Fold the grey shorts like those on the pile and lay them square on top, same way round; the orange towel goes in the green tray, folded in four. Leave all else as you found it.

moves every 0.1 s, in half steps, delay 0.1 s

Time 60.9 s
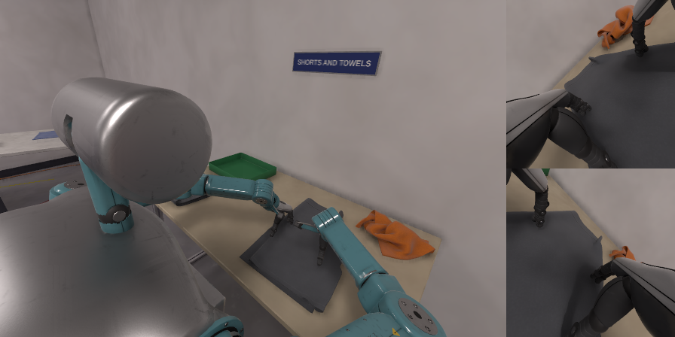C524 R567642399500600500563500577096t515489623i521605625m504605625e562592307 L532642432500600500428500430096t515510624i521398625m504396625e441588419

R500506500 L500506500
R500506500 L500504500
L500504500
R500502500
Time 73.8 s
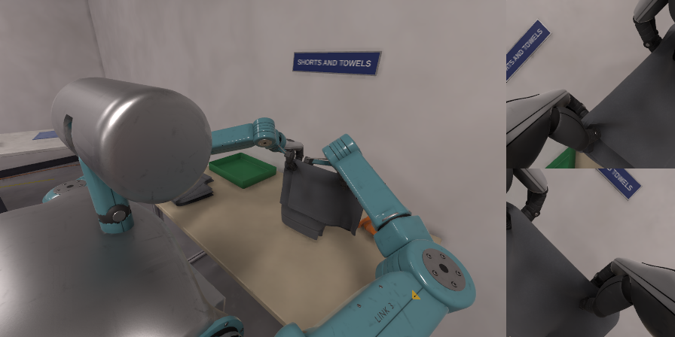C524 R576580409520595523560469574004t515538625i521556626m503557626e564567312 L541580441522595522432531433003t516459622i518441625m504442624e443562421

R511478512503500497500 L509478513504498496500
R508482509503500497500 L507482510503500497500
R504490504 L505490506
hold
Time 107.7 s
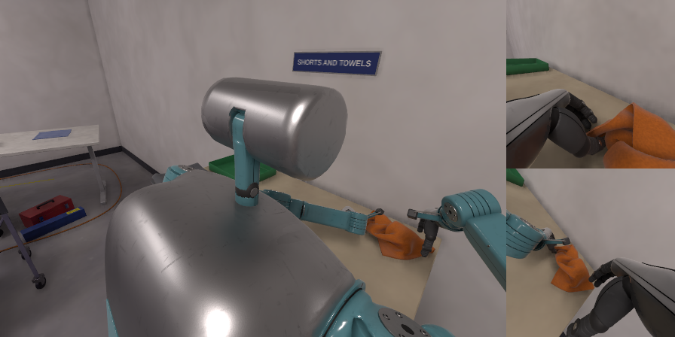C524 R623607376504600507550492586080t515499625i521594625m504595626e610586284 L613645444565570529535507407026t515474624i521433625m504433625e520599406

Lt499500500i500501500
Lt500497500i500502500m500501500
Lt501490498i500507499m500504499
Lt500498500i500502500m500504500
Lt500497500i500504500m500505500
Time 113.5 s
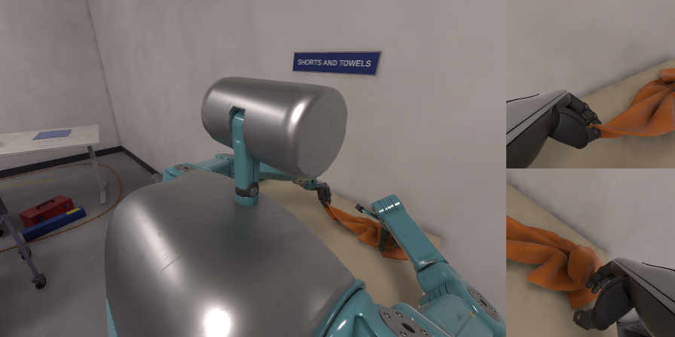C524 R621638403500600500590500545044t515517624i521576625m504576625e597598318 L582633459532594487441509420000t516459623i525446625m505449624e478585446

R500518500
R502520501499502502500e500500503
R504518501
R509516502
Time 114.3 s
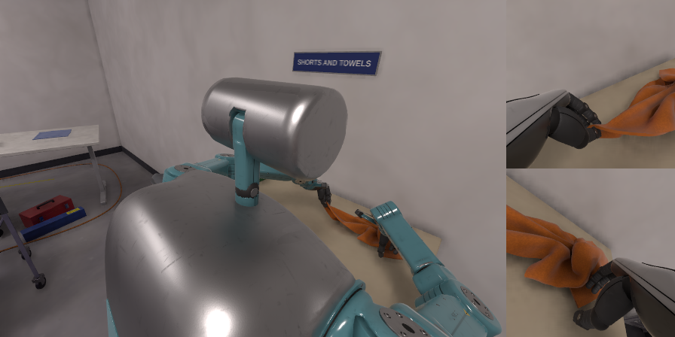C524 R622644403499600499591501542044t515517624i521576625m504576625e596599320 L582633459532594487441509420000t516459623i525446625m505449624e478585446

R515502507
R515500507
R510500506
hold
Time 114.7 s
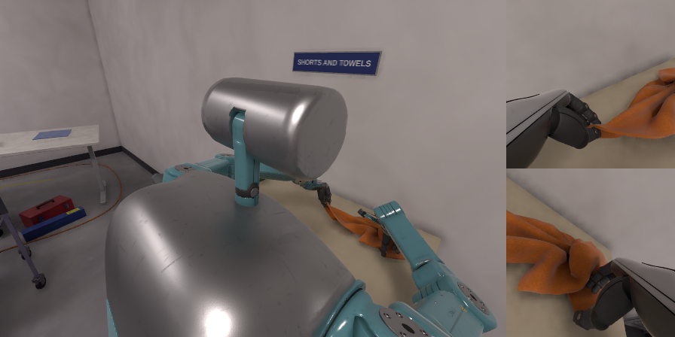C524 R626645405499600499591501542044t515517624i521576625m504576625e595598321 L582633459532594487441509420000t516459623i525446625m505449624e478585446

hold
hold
R501502498
R501506498
R500508500
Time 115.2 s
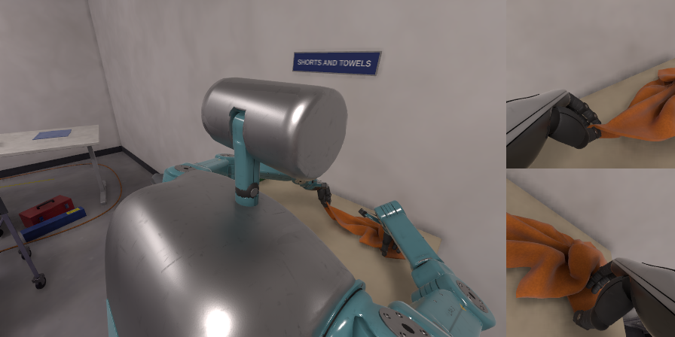C524 R626645405499600500591501542044t515517624i521576625m504576625e595598322 L582633459532594487441509420000t516459623i525446625m505449624e478585446

R500508500
R500508500m500501500
R500510500
hold
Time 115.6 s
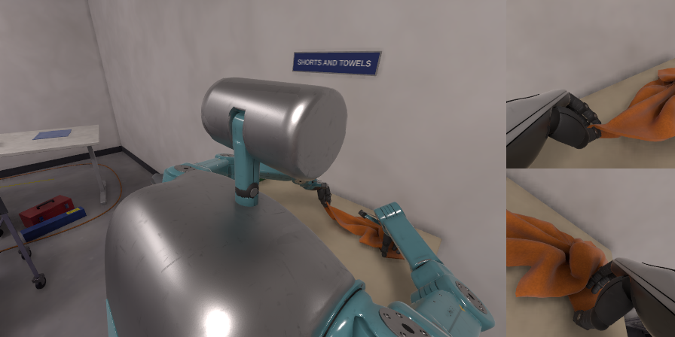C524 R626646405500600500591500542044t515517624i521576625m504576625e595598322 L582633459532594487441509420000t516459623i525446625m505449624e478585446

Ri501501501m500502501
R498510499
hold
R498510499499500502500i501502500
Rm500502501
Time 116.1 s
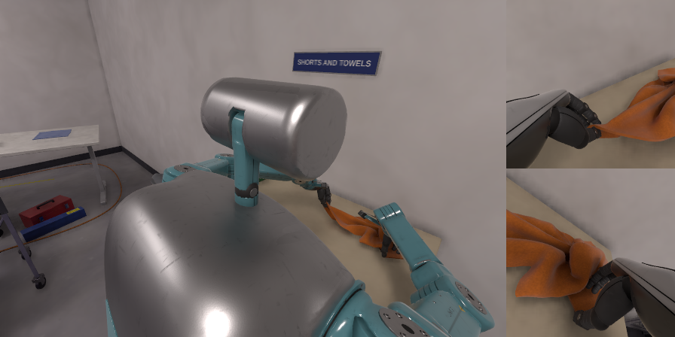C524 R626646405500600500591500542044t515517624i521576626m504576625e595598322 L582633459532594487441509420000t516459623i525446625m505449624e478585446

hold
hold
Rm500503502
hold
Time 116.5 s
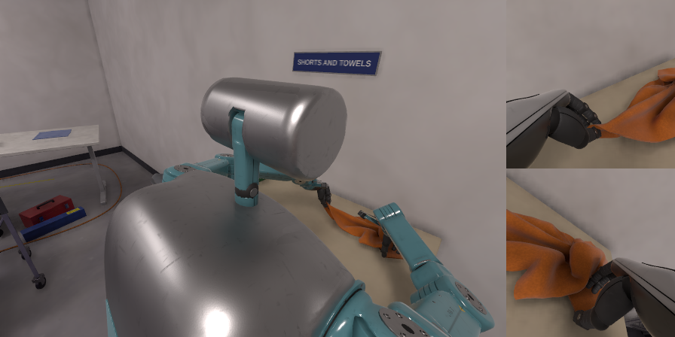C524 R626646405501600500591499541044t515517624i521576625m504576625e595598322 L582633459532594487441509420000t516459623i525446625m505449624e478585446

hold
R500510500
Ri500501500m500501500
R496510499t500508500i500496500m500498500
R493508496t501517497i499489498m500495499
R491508495t502527493i499483496m500491498
R493510496t502527491i499481495m500488497
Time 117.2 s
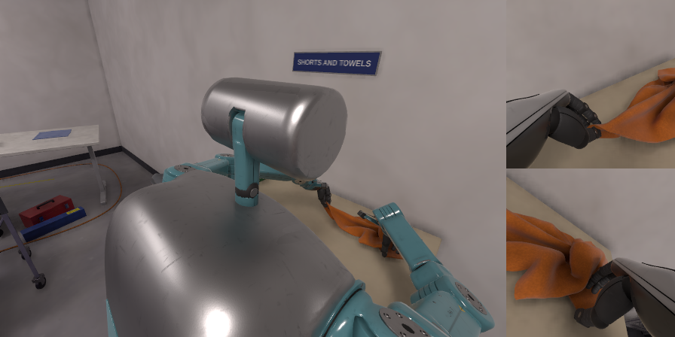C524 R626646405501600500591499542035t515524624i521573625m504575625e595599321 L582633459532594487441509420000t516459623i525446625m505449624e478585446

R493508496t502520493i500486496m500490498
R491506495i500490498m500492499
R491506495t501510497i500490498m500494500
R493508496t501511496i500488497m500494500
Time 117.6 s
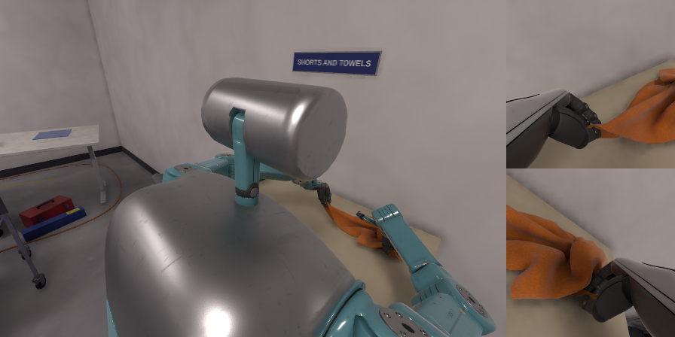C524 R625647404500600500591500542004t517543619i520561622m504563622e595599321 L582633459532594487441509420000t516459623i525446625m505449624e478585446

R493510496t501513495i500487496m500494499
R491510495t501515494i500486495m500493498
R491512495i499485495
R493512496m501493499
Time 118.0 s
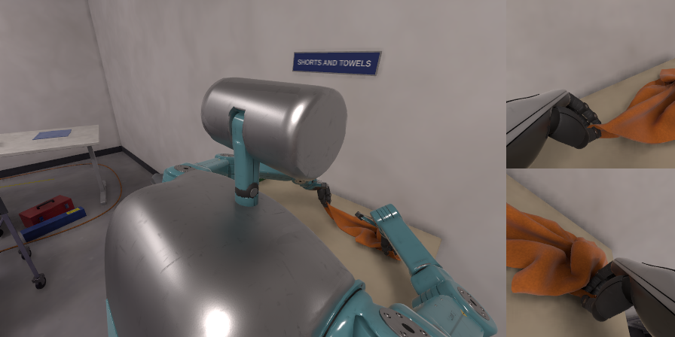C524 R623647404500600500591500542002t518543620i521560623m504560623e595600320 L582633459532594487441509420000t516459623i525446625m505449624e478585446

R493510496t501516493m501493498
Rt501517493i500484494m501493498
Ri500483494m500493498
R497512497
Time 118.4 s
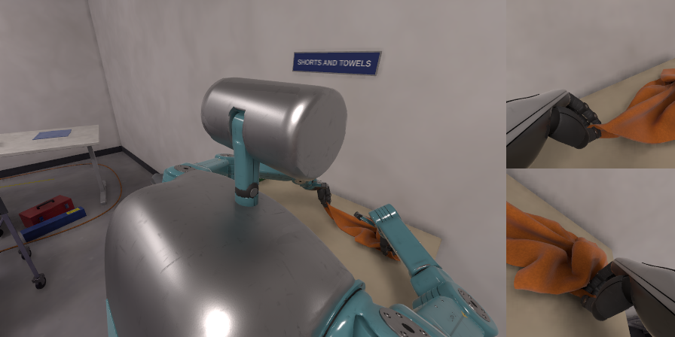C524 R622646403500600500591499542001t517543621i520559624m504558624e595600320 L582633459532594487441509420000t516459623i525446625m505449624e478585446

Rt501518492m500492497
Ri500482493
Rt501519491
Rm500492497
R497512497
R495508496499498502500 L497498500499502502500
R494504495502496501500t501520491m501492497 L494496500
R494498495502494501500i500482493 L493494499502502501500
R494492495502492501500 L493494499502504501500
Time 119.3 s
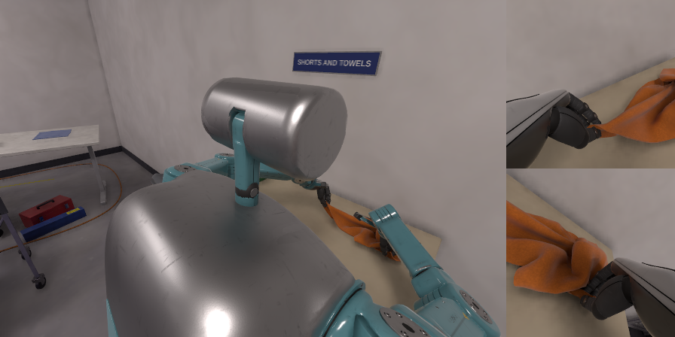C524 R622646403501600501590499543001t517542621i520559625m504558624e596601318 L581632459532594486440508420000t516459623i525446625m505449624e478585446

R494488495502492501500i499481492m500491496 L491492498
R494484495503492500500t500521490 L490492497499504502500
R494482495503490500500 L488490498499504502500
R492480494503490500500 L487488500502504501500
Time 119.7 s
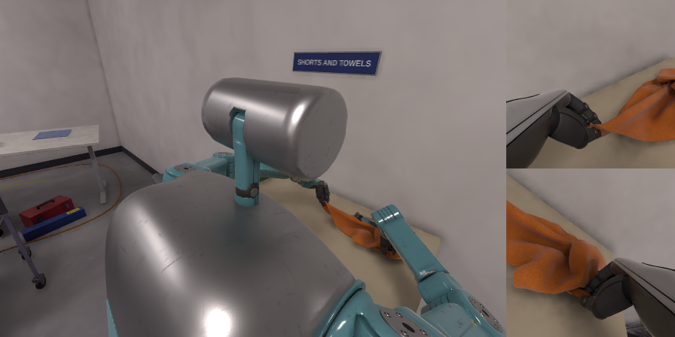C524 R620644402500600502588499548001t517542622i520559625m504557624e597601315 L579631459530594486438508422000t516459623i525446625m505449624e476584447

R492478494503490500500 L486486498502504501500
R490476494503488500500 L483484496502506501500
R491474492503488500500 L481482497500506503500e481482507
R491470492506488500500 L480480496e479484506
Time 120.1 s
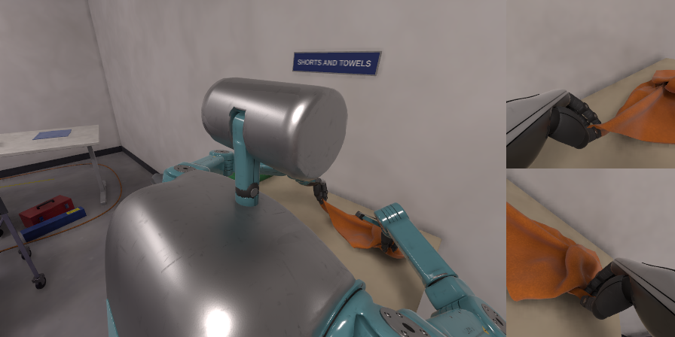C524 R619639401500600505583497555000t517542622i519559625m503557624e599600312 L576628458529595486435509424000t516459623i525446625m505449624e472582448

R489468491506488500500 L477478496502502501500e476486506
R485464490504488501500 L474474497503504500500e472486505
R486462488504488501500 L470472496503504500500e466486506
R486458488507486501500 L467468496503504500500e464484506
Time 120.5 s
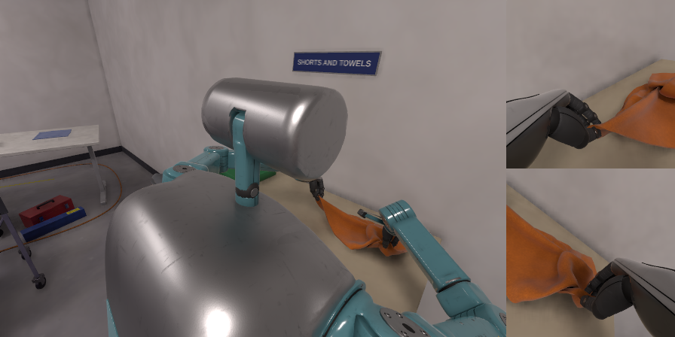C524 R616632399500600508578495562000t517542622i519559625m503556624e602598307 L571623457528595486433509426000t516459623i525446625m505449624e467578450

R486456486507486501500 L463464495503502500500
R484452484507488501500 L463460495503502500500
R483450483507488501500 L460458495503504500500
R481450482504486501500e514478478 L457456495504504498500
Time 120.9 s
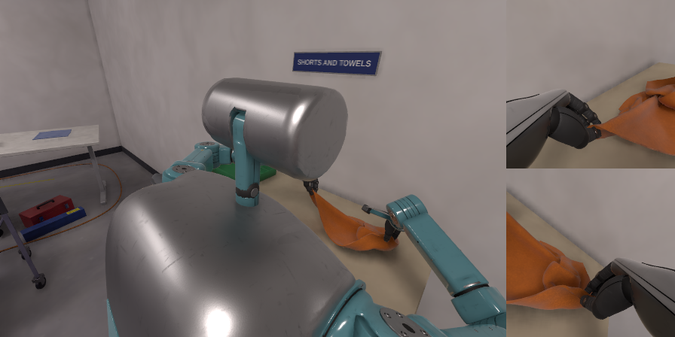C524 R613622396499599514572491569000t518542622i519559625m503556624e605596302 L563615456528595488432511428000t516459623i525446625m505449624e459575451

R480448483504486501500 L457454495504504498500
R482446485507486501500 L458454494
R483446483507486501500 L458454494503502500500
R483446483507486501500 L461454493503504500500
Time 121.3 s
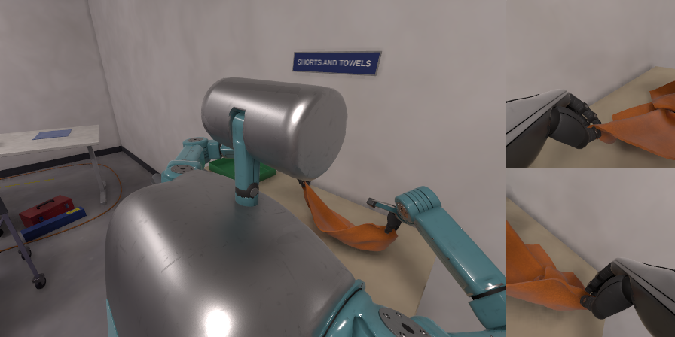C524 R609611393497598518564488576000t518542622i519559625m503556624e607592297 L554605455529595490430514430000t516458623i525446625m505449624e450571450

R483448483506486500500 L463454495503504500500
R483450483506486500500 L465456494503504500500
R483452486504490501500 L468458494503502500500
R485454487504494501500 L472460492503502500500
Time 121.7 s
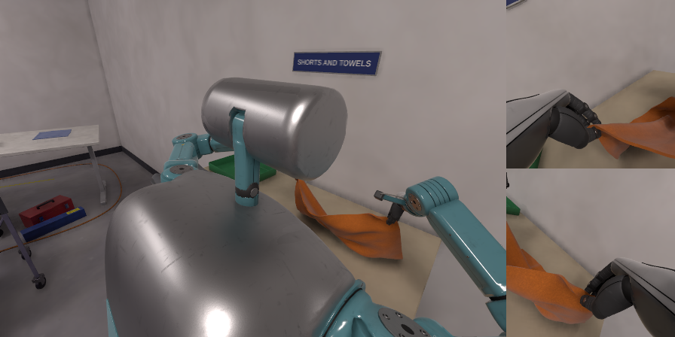C524 R605599389495597523556484581000t518543622i519559625m503556624e609589294 L546595454530595492429516432000t516458623i525446625m505449624e442568449

R485454487503494500500 L474462494503502500500
R485456487503494500500 L475462495504502498500
R486456488503496500500 L475462495
R486460488503496500500 L475464495503502500500
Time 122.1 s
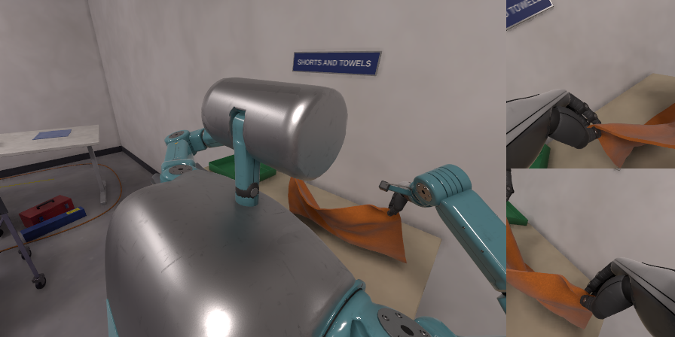C524 R602589386494597525552482584000t518543622i519559625m503556624e610585293 L540587452531595494428519433000t516458623i525446625m505449624e437565448

R486460488503496500500e505478494 L478464495503502500500
R486462488503496500500 L480466496503502500500
R488464490503496500500 L481468495503502500500
R489466491503496500500 L483470496503500500500
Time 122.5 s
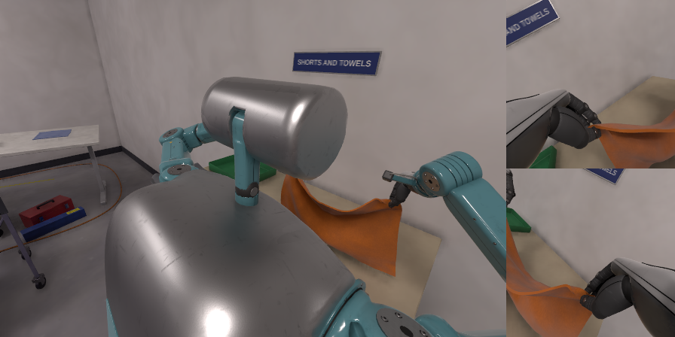C524 R599581384493596527549480585000t518543622i519559625m503556624e611580293 L535579451531595496427521435000t516458623i525446625m505449624e433563446

R489466491503496500500 L484470494503500500500
R489468491503496500500 L485470496503502500500
R489470491503496500500 L485474496
R491472492 L487476497501500498500
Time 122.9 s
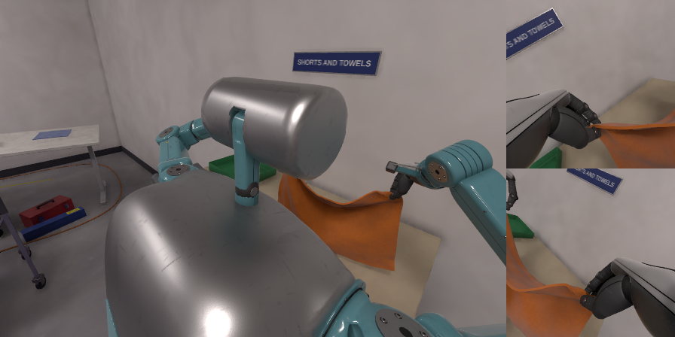C524 R596573382493595529547478586000t518543622i519559625m503556624e611577293 L532573450531595498427523436000t516458623i525446625m505449624e432562446

R492476494501498498500 L490478497501500498500
R492478494503496500500 L491478498503502500500
R494478495 L491480498
R494480495 L493482496
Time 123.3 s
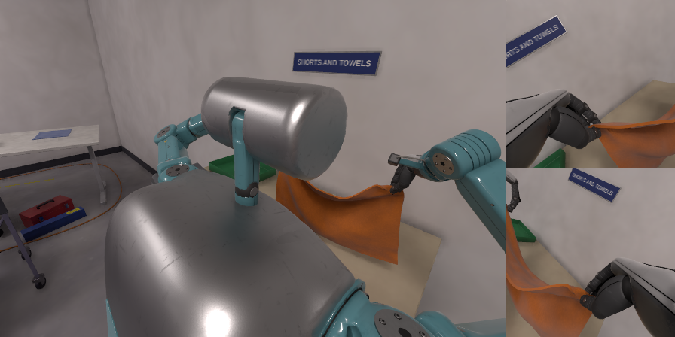C524 R594568380492595531545476586000t518543622i519559625m503556624e612574293 L529568450532595499427524437000t516458623i525446625m505449624e431561445

R494484495500498500500 L494484498501500498500
R495486496 L497488497
hold
hold
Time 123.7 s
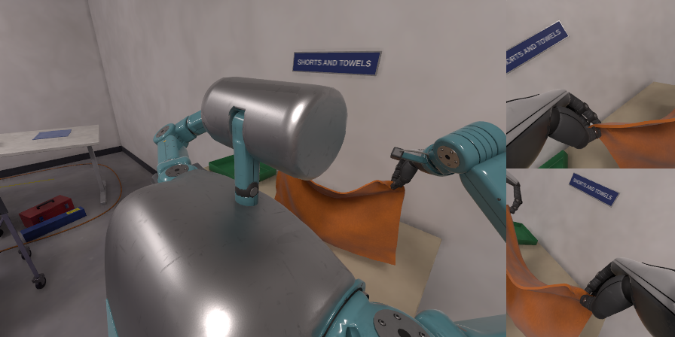C524 R593564379492595531544476587000t518543622i519559625m503556624e612572294 L528564449532595500427525437000t516458623i525446625m505449624e430560445

L499500502
hold
hold
hold
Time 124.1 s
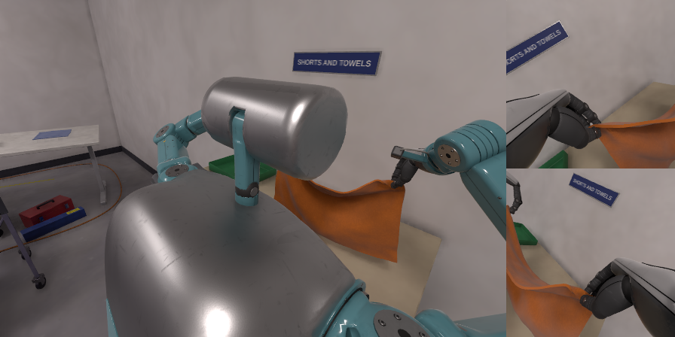C524 R593564379492595531544476587000t518543622i519559625m503556624e612572294 L528564449532595500426525437000t516458623i525446625m505449624e430560445

hold
hold
hold
hold
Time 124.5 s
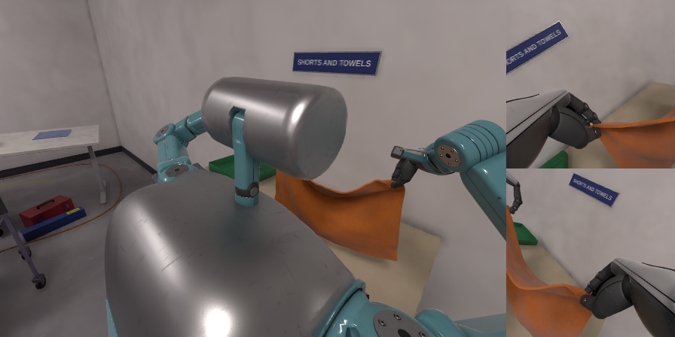C524 R593564379492595531544476587000t518543622i519559625m503556624e612572294 L528564449532595500426525437000t516458623i525446625m505449624e430560445

hold
hold
hold
hold
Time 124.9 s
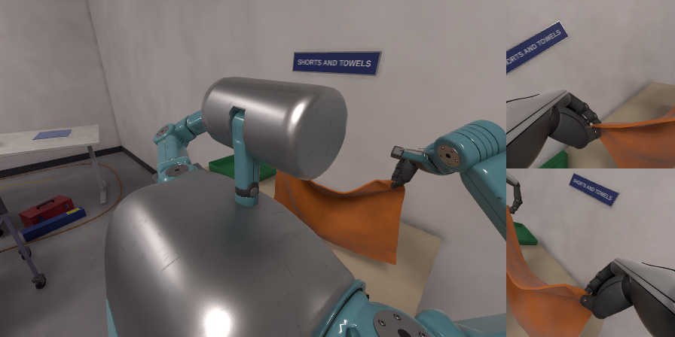C524 R593564379492595531544476587000t518543622i519559625m503556624e612572294 L528564449532595500426525437000t516458623i525446625m505449624e430560445

hold
hold
hold
hold
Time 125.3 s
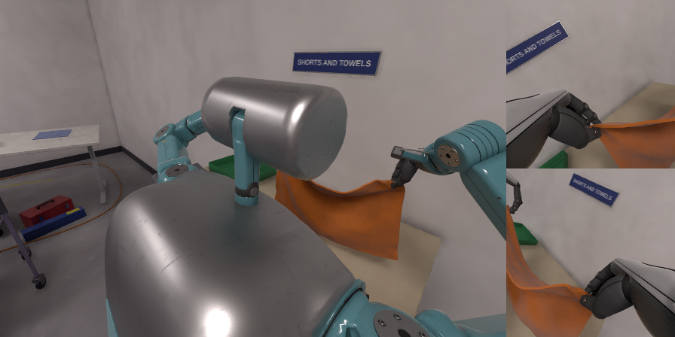C524 R593564379492595531544476587000t518543622i519559625m503556624e612572294 L528564449532595500426525437000t516458623i525446625m505449624e430560445

hold
hold
hold
hold
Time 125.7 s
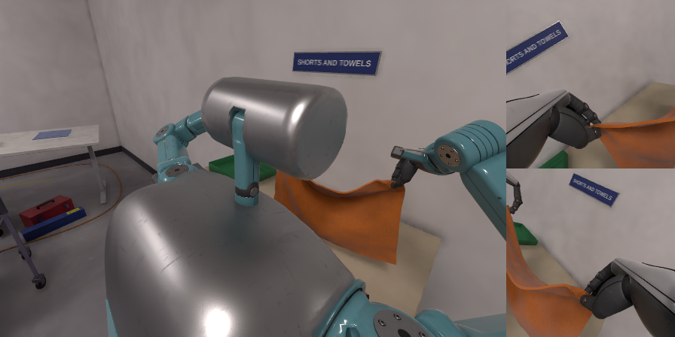C524 R593564379492595531544476587000t518543622i519559625m503556624e612572294 L528564449532595500426525437000t516458623i525446625m505449624e430560445

hold
hold
hold
hold
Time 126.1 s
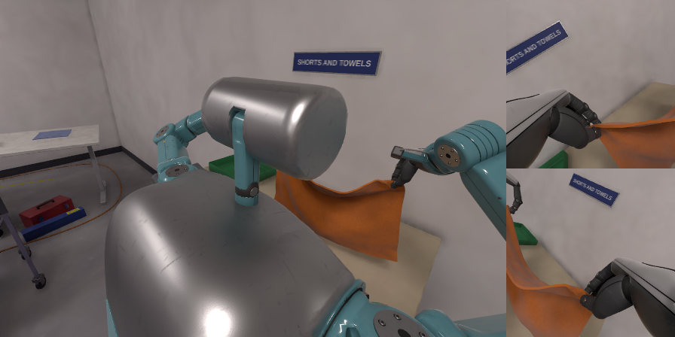C524 R593564379492595531544476587000t518543622i519559625m503556624e612572294 L528564449532595500426525437000t516458623i525446625m505449624e430560445

hold
hold
hold
hold
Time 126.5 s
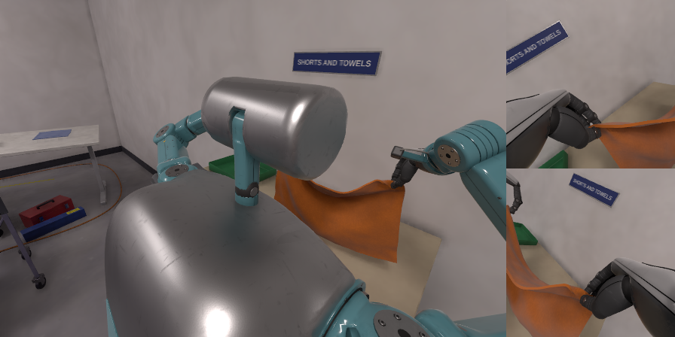C524 R593564379492595531544476587000t518543622i519559625m503556624e612572294 L528564449532595500426525437000t516458623i525446625m505449624e430560445

hold
hold
hold
hold
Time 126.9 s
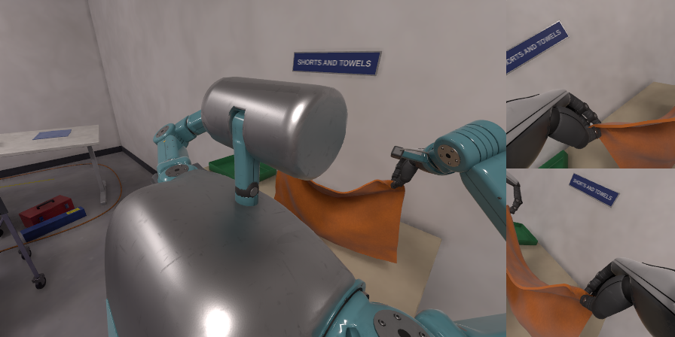C524 R593564379492595531544476587000t518543622i519559625m503556624e612572294 L528564449532595500426525437000t516458623i525446625m505449624e430560445

hold
hold
R492506488 L485504493499500502500
R485512477499502502500 L472508487497500503500
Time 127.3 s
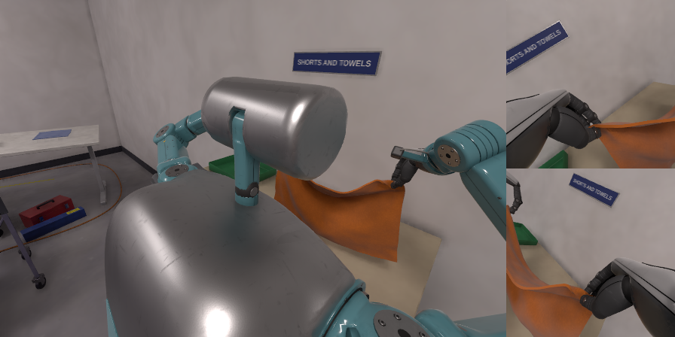C524 R593564379492595531544476587000t518543622i519559625m503556624e612572294 L528564449532595500426525437000t516458623i525446625m505449624e430560445

R482516472496502502500 L466508484497500503500
R482516475496502502500 L468510486496500505500
R484518476496502502500 L468514489496500505500
R485520477495502503500 L471516488496500505500
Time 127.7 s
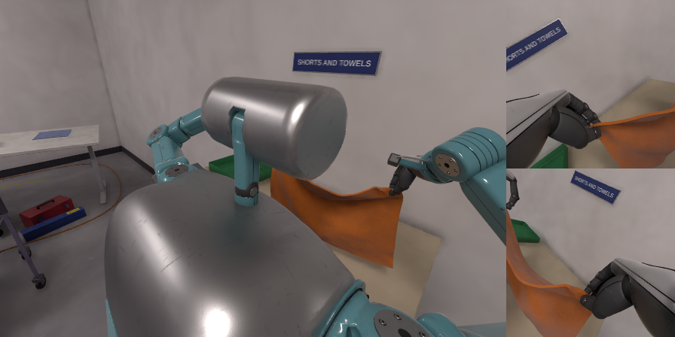C524 R589567374491595529545478586000t518543622i519559625m503556624e612574291 L521566446530595498426522436000t516458623i525446625m505449624e425561443

R487522478495502503500 L475518489496500505500
R491524482495502503500 L480520493496500505500
R493526486493502502500 L483522496496500505500
R495528491493502502500 L488524495496502507500
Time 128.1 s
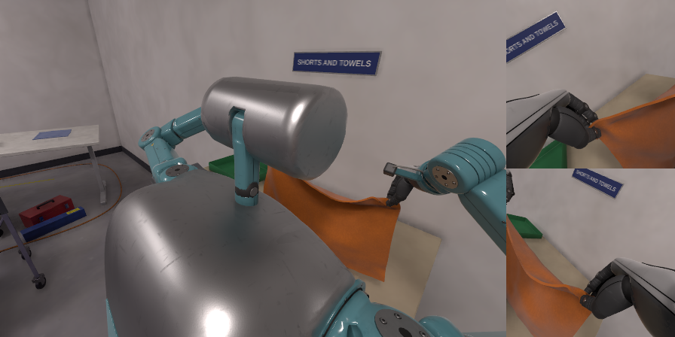C524 R587572369490596526547482586000t518543622i519559625m503556624e612575287 L515570444527596496426518436000t516458623i525446625m505449624e419562440

R497530495495502503500 L494526500496502507500
R501532498495502503500 L500530503495500506500
R505536504492500504500 L506536505495498506500
R506538508492500504500 L509538508495500506500
